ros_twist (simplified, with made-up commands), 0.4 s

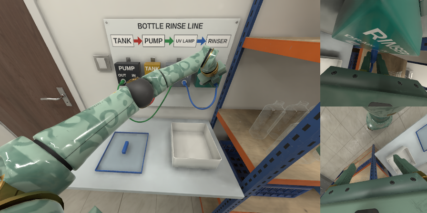R 307 -161 1274, 0 0 -100, 0 100 0, 110. L 760 50 1167, 69 -26 -68, 35 -70 62, 17. Base. Head 29 34. Camera 142 42 1390, 72 40 -56, 48 -88 0

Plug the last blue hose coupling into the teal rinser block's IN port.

right_twist: {linear: {x: 0.001, y: 0.000, z: 0.000}, angular: {x: 0.00, y: 0.00, z: 0.00}}
right_gripper: {position: 0.110}
left_twist: {linear: {x: -0.018, y: -0.007, z: -0.001}, angular: {x: 0.01, y: 0.03, z: -0.02}}
left_gripper: {position: 0.000}
cmd_vel: {linear: {x: 0.002, y: 0.000}, angular: {z: 0.001}}
head: {pan: 0.00, tilt: 0.00}
